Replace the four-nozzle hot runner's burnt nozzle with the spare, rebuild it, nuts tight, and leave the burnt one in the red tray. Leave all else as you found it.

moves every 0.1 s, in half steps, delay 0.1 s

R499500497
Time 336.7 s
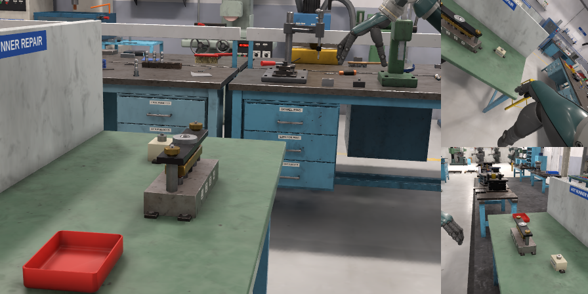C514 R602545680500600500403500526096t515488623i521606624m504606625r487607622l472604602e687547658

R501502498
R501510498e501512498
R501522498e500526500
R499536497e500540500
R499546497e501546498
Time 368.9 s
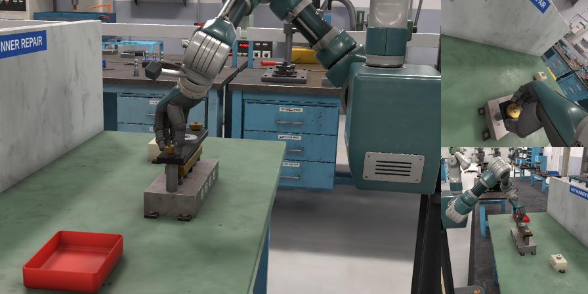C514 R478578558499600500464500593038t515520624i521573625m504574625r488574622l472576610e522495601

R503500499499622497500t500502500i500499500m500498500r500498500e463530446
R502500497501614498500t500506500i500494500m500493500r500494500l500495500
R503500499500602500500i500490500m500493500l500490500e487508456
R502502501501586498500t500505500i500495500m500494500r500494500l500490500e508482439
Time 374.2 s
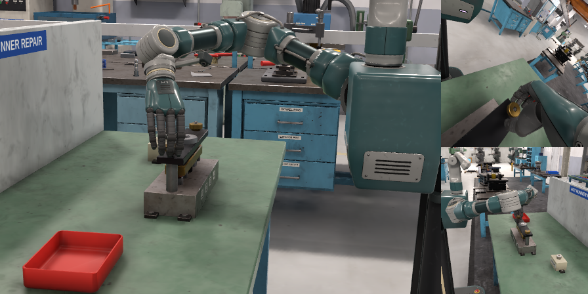C514 R479578559501600501505501400037t515520625i521573626m504573626r488574622l472576609e529522642

R503498495499608502500e567416509
R502496494497598501500
R502496494499588502500e548384450
R502498494500580500500e545368413
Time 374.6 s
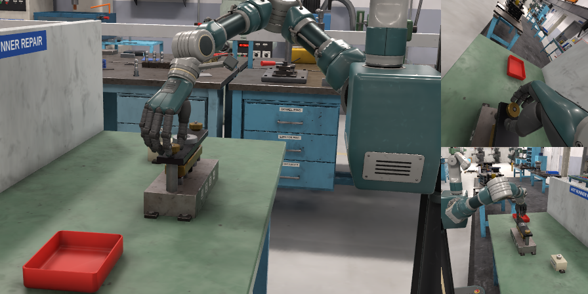C514 R479578559501600500440500420037t515521625i521573626m504573626r488574622l472576609e540504639

R503498495500572500500
R502498497500566500500
R501498498501562498500e532414378
R501500498501562498500e518448405
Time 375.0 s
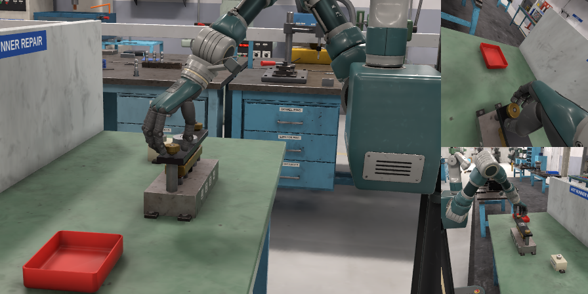C514 R479578558500600500410501456037t515521625i521573626m504573626r488574622l472576609e549480614

R501502498501572498500e502476437
R499500497500584500500e484494457
R499500497500596500500e462512474
R498500496500608500500e437528479
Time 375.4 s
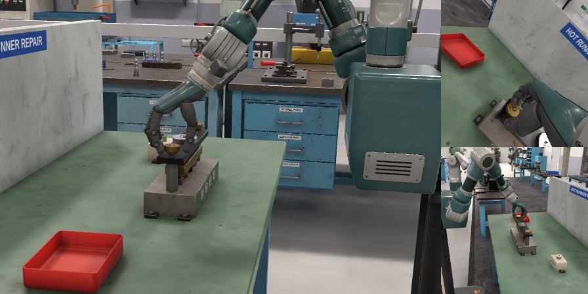C514 R478578558500600500400500509037t515521625i521573626m504573626r488574622l472576609e546478605

R498502496501618498500e418544479
R499502497501622498500e406560481
R501502498501622498500e401576485
R501500498501622498500e407578482
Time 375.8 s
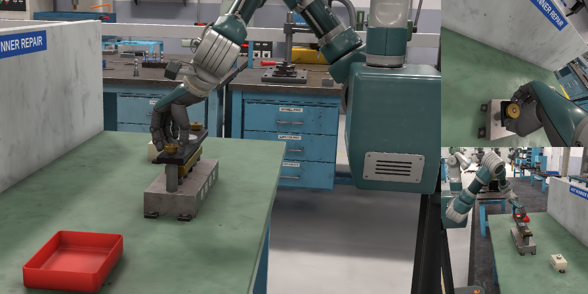C514 R478578558500600500439500579037t515521625i521573626m504573626r488574622l472576609e529488601

R503502499501622498500
R503502499501622498500
R503500499501616498500t500506500i500494500m500495500r500495500l500495500
R501498498499606497500m500494500r500494500l500494500
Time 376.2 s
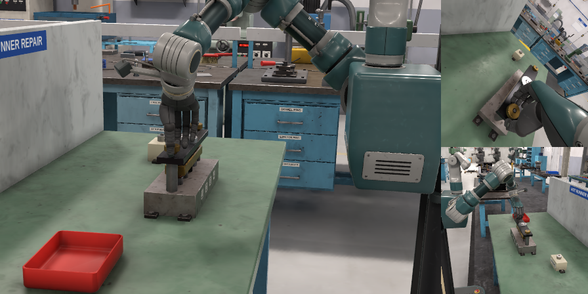C514 R478578559500600500517500599035t515522625i521572626m504572626r488573622l472575609e519497594

R502500501501596498500t500506500i500493500m500494500r500494500l500494500e496500450
R502500501500568500500t500505500i500494500m500494500r500494500l500495500e513480442
R501496498501532503500t500503499i500498499m500499499r500493500l500493500
Rt501511497i499495498m500497498
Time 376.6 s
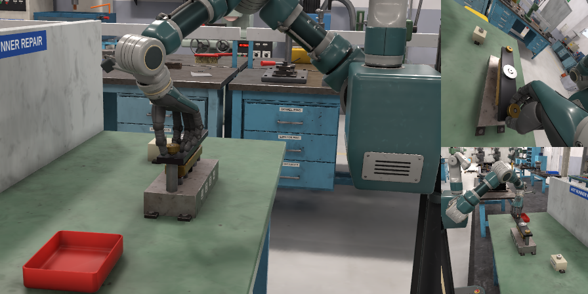C514 R478578559500600501561499579026t515526625i522566626m504567626r488564622l472566609e519496585

R501500498t502519494i499490496m501495497
Ri499490497
R501498498500500500500t502518495i499490497m501494498
R503498499t501514496i499491498
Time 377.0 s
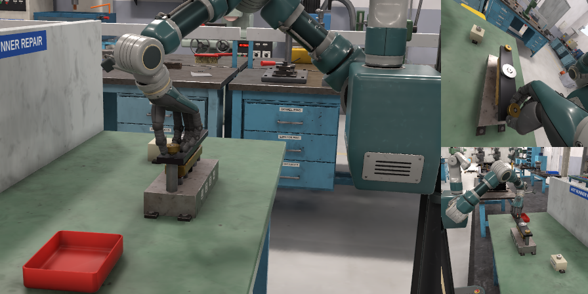C514 R478578559500600500561500579024t515527624i521565625m504567625r488561622l472563609e519496585

hold
R504498498500498500500m500494499
R504500498500466500500m500495499e494506520
R504500498500422500500e494508543
R505498496500390500500t501516495m500495498
R505498496500380500500t499518495i500491497m500495498
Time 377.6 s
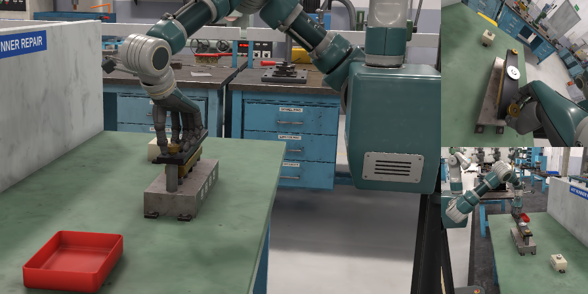C514 R478578559500600500532500595022t517528624i521564625m504566625r488561622l472563609e519496592

R506498494500378500500t498520494i500490497m500494498
R507498497498378499500i499489497e518504587
R507498497497378501500t496519494m501494498
R507500500497378501500i499488496
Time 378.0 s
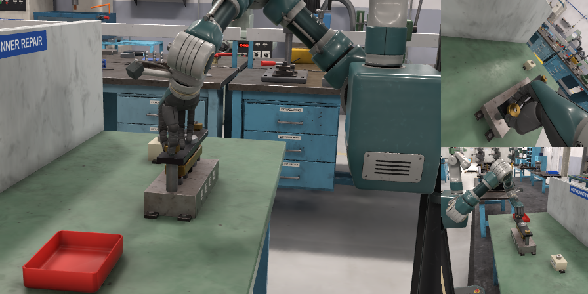C514 R478578558501600500452500587021t518529624i521565625m503566625r488561622l472563609e523496606

R508498498499378502500
R507498500499378502500e542532617
R507498500499380502500
R508498503499382502500
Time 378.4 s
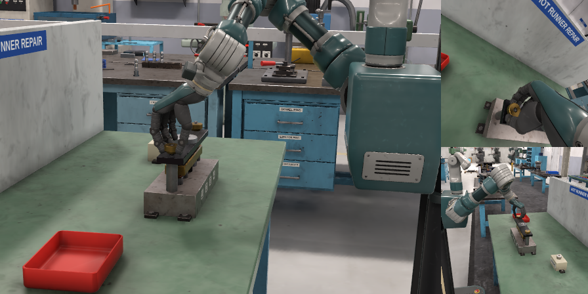C514 R478578558501600500403501523022t517529624i521565625m504567625r488561622l472563609e531501628

R506498502499390502500t496517494m500492497e539562596
R503498502499402502500
R503498502499410502500
R502498501497414501500
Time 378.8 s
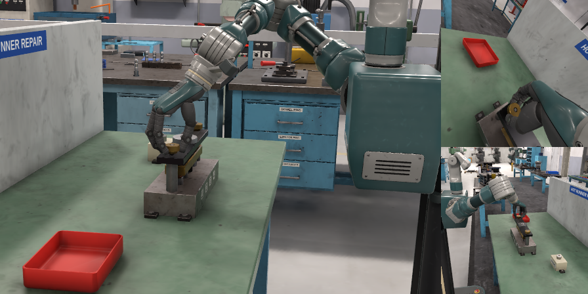C514 R479578558500600501412501453021t516530624i521565625m503568625r488561622l472563609e537513643

R499498502497416501500e489592540
R499498502499416502500e471614527
R499498502499408502500e459628512
R499498502500398500500
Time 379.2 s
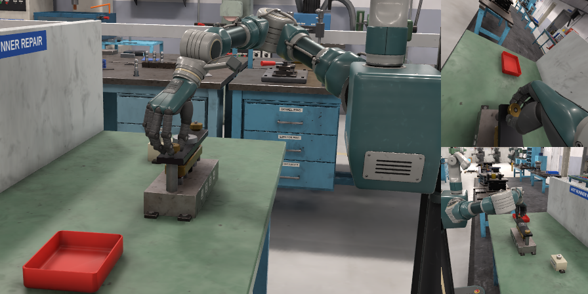C514 R479578558500600501452501412021t516529624i521565625m503567625r488561622l472563609e532532649

R499498502498388499500
R497498501498382499500
R497498501497380501500
R497498498499378502500e431512419
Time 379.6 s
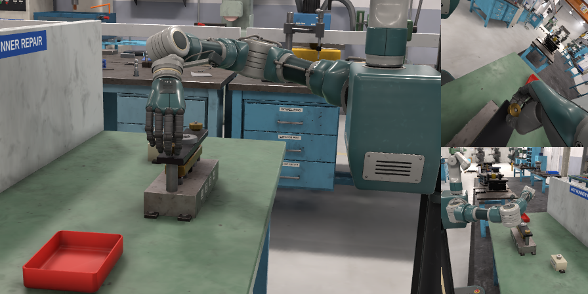C514 R479578559501600500526500404021t516529624i521565625m503567625r488561622l472563609e520544640

R498498496499378502500t496517495i499489497m501491497e433494408
R499498494500378500500
R499498494500378500500e451468405
R499500494500378500500t499518494e464432407
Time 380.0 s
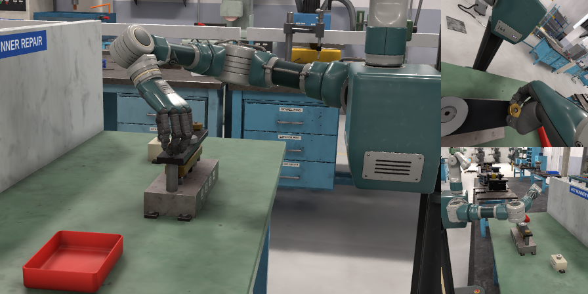C514 R479578560500600500589500454022t513528624i521563625m504567625r488561622l472563609e509542622

R500498493502378501500e484392409
R500498493500380500500e500382410
R502494494500412500500e508406432
R503488495500456500500
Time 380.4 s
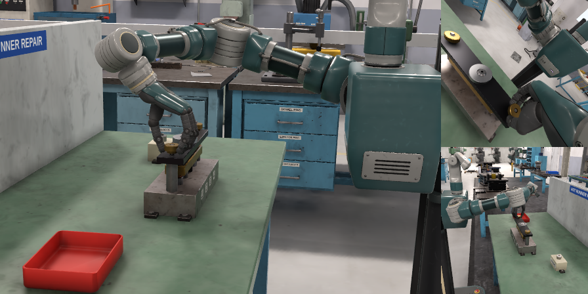C514 R478578560500600500594500533022t514528624i521564625m504567625r488561622l472563609e508521607

R503474495e509466482
R503460495e513458482
R504462493e513460482
R505480496t501518495i499491497
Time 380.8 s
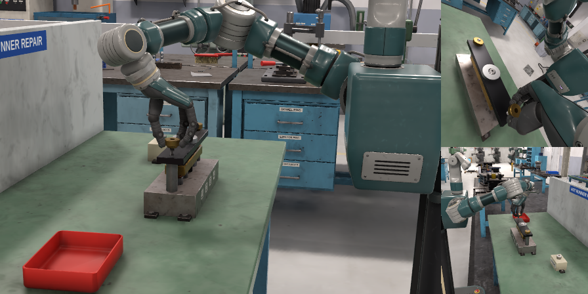C514 R478572559500600500590500543022t512529624i521563625m504568625r488561622l472563609e510513603

R501496498t501513497i500494498m501492497
Rt502515496i500493498
Rt502518495i499492498m501491497
Rt503519494i499492497
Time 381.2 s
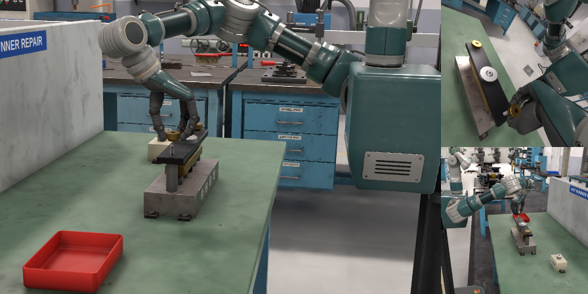C514 R478571559500600500590500543022t513528624i522563625m504567625r488561622l472563609e510513603

R504496498
R498494499500502500500i499491497
R483490504500510500500m500491496e501494487
R470494507500528500500e497496482
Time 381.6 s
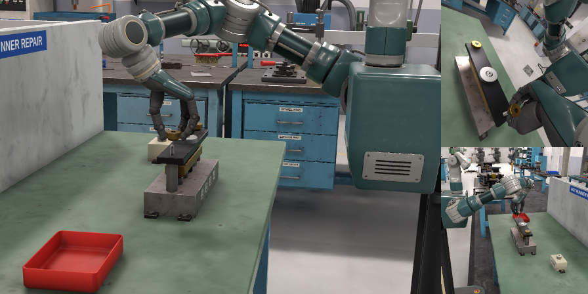C514 R478570559500600500591500542022t514529624i521564625m504568626r488561622l472563609e511513603

R456506510502558501500
R451520514500584500500e481546519
R451528514500600500500e483558539
R458526514500604500500e493562560
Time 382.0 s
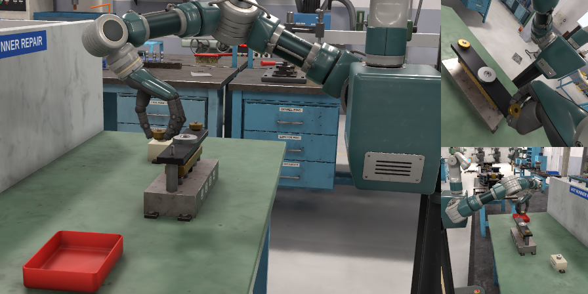C514 R469572562501600500600499500022t514529624i521564625m504567625r488561622l472563609e508519605

R465526511500606500500e501554567
R466528509500606500500e511552576
R467530508500606500500e518552580
R467532508500604500500e526554583
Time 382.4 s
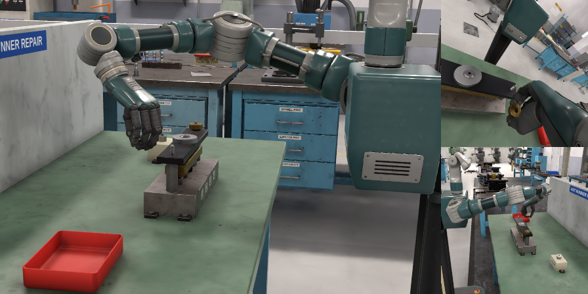C514 R461578564501600500574499433022t514529624i521564625m504567625r488561622l472563609e510529619

R469532509500604500500e535536579
R470532507501606503500
R471534505501606503500
R472536506501606503500e541478547
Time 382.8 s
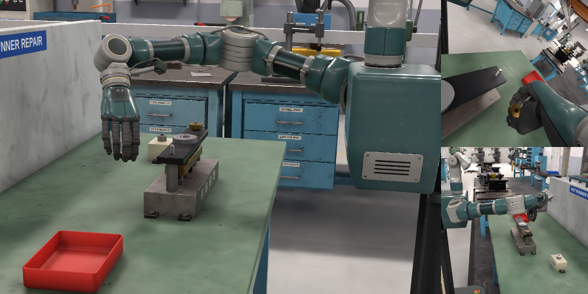C514 R454585566501600500510500401022t514529624i521564625m504567625r488561622l472563609e517533634

R472536506501604503500e537460531
R476536504501602503500e530440509
R483534501501592503500e516424482
R487530499501582503500t503518495e504406448
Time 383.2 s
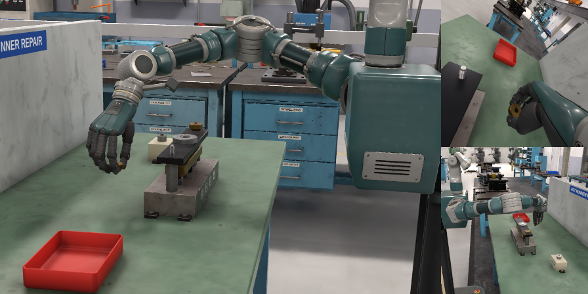C514 R448593568501600500442501418022t514529624i521564625m504567625r488561622l472563609e523522636

R488526500502570501500e497400422
R493524500500558500500e492412408
R494524501500548500500e491436414
R496524502500544500500e488470440
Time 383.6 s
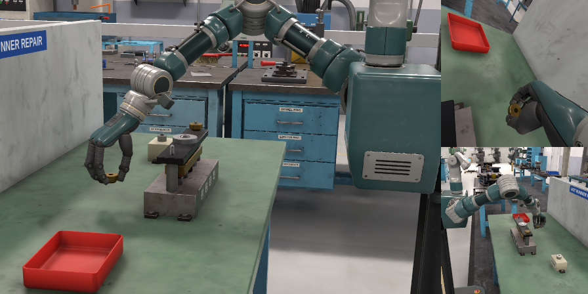C514 R445599568501600500412501453021t516529624i521564625m504567625r488561622l472563609e522505620

R494526501502544501500t500517495e483496463
R496536500500542500500t500512497i500493498m501493498e476516478
R497548498500536500500e471534489
R497542498500522500500e476538504
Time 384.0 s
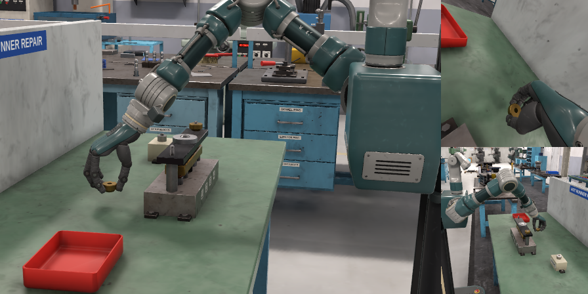C514 R444606569501600500402501480022t515528624i522564625m504567625r488561622l472563609e518506614

R498528499t500511497i499494498m500494498e484534511
R501510498t500504499i500498499m500498499e494518510
R504504498t500499500i500501500m500501500
Ri500501500m500501500r500502500l500502500
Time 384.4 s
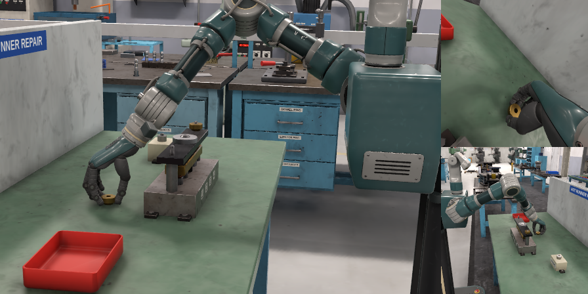C514 R443610569500600500401500486023t515528624i522565625m504568625r488561622l472563609e516510616

Rt500498500i500502500m500502500r500503500l500503500
Rt500497500i500502500m500502500r500503500l500503500
Rt500493500i500505500m500505500r500506500l500506500
Rt500488500i499511500m500511500r500511500l500513500
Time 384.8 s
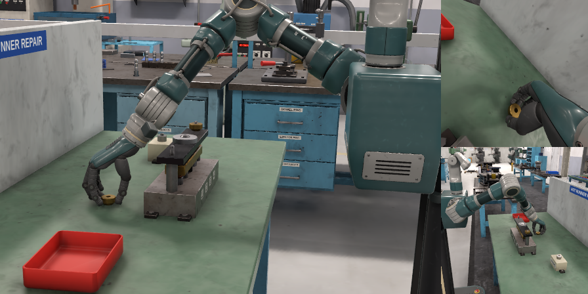C514 R443610569500600500401500486027t515526624i522567625m504570625r488564622l472566609e516510616

Rt500488500i499512500m500512500r500512500
Rt500490500i499511500m500510500
Rt500497500
Rt500502501m500503501
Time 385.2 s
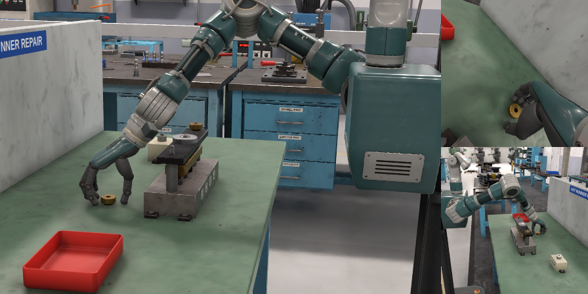C514 R443610569500600500401500486052t515513624i521579625m504581624r487577622l472578609e516511616

hold
Rt500504500i500497501m500497501
Ri500495501m500496501
Rm500495500
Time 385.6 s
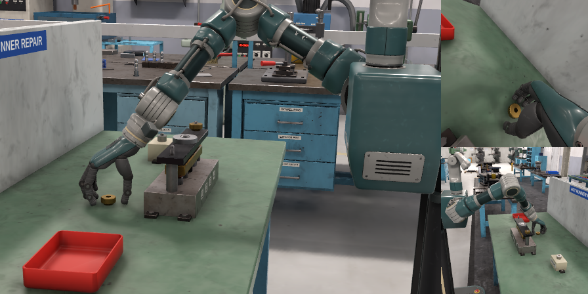C514 R443610569500600500401500486048t515516624i521579626m504581625r487577622l472579609e516510616

R503492499t500502500i500499500m500499500e502504508
R506470499t500511498i500495499m500498499e510504525
R506440502500508500500t501516497i500492498m500497499r500497500l501497500e519502541
R512418507500522500500t501520496i500489498m500494499e528500549
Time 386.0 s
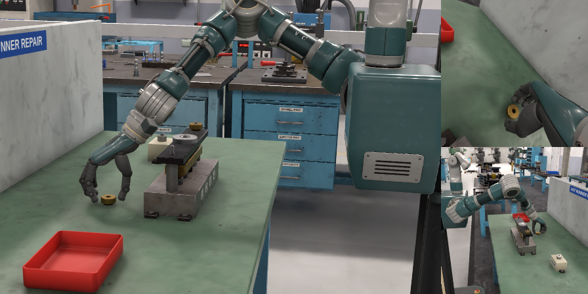C514 R443605569500600500401500488034t515526623i521573625m504578625r487577622l472578609e519511621

R520410517501542498500t500494502i500500501m500497501e528504549
R532414532501570498500t499488503m500498501e522508540
R542424546501590498500e517490518
R550436553501602498500m500499500e514470492
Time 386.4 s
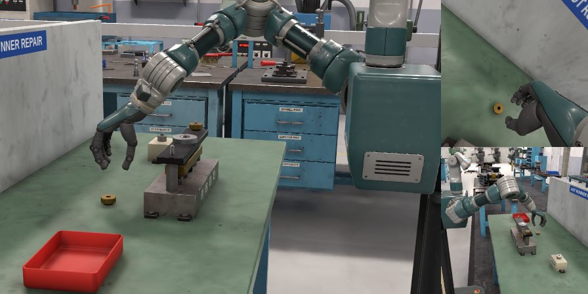C514 R449588576500600499405500530036t515522625i521572626m504574625r487574622l473576609e524510628

R555446556501604498500e513458475
R557454560503606499500e512462474
R560460566504606498500e511470479
R562466567502606497500e510478488
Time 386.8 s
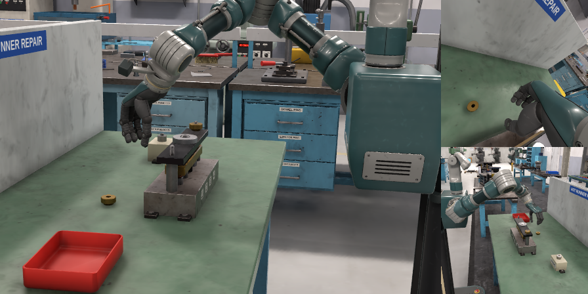C514 R460578588500600500448500585037t515521625i521573626m504574625r487574622l473576609e527503625

R562472567501606498500e510484495
R563476568501606498500e510490504
R564478571501606498500e514494511
R566482572501604498500e519490514
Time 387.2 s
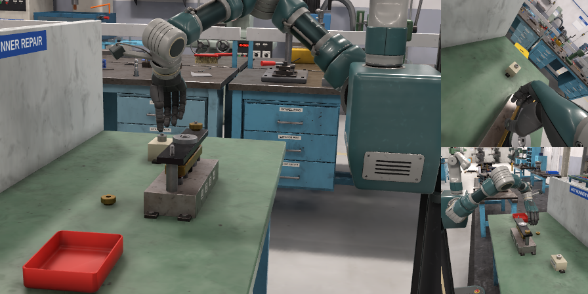C514 R472573602500600499517501598037t515521625i521573626m504574625r487574622l473576609e530500626

R566486572501596498500e527492524
R565490569503576499500
R556496561501552498500
R543502544501526498500
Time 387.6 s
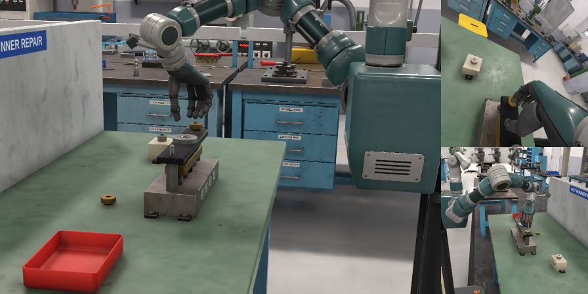C514 R485571616500600500565500576037t515521625i521573626m504574625r487574622l473576609e537499633

R526504526501512498500
hold
R503500499
hold
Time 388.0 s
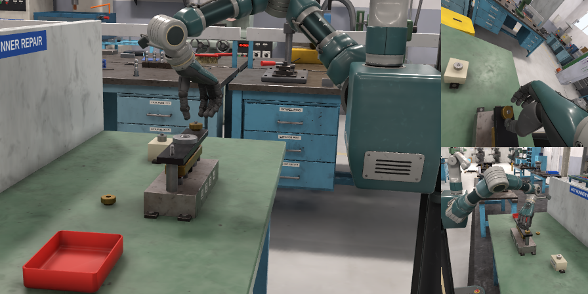C514 R488572620500600500569500572037t515521625i521573626m504574625r487574622l473576609e540499635

hold
hold
R503508499
R504520498t500504500i500496500m500497500r500496500l500497500
R506536499t500506500i500494500m500492500r500491500l500494500
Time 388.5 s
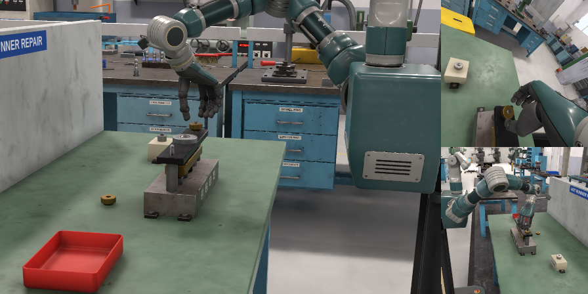C514 R488573620500600500569500573036t515521625i521572626m504573625r487573622l473575609e539500636

R504540498t500506500i500494500r500494500
R503528499t500505500i500494500m500495500r500494499l500495500
Rt501506499i500496499m500499500r500494499l500493500
R501502498t502518495i500490497m500497498r500495500
